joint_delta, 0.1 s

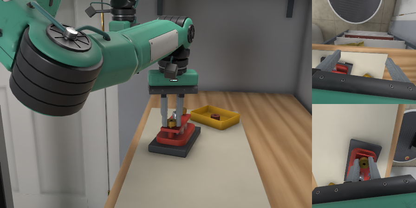R joints 57 21 -81 103 -120 93 151, 484 -15 85, 0 1 -100, -95 -31 0, 22. L joints 113 29 -135 144 73 -55 112, 313 151 181, 0 0 -100, 0 100 0, 110. Torso joints 727. Camera 620 -777 382, -21 93 -31, 97 23 1

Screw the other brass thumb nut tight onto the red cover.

R498499501501493505523478
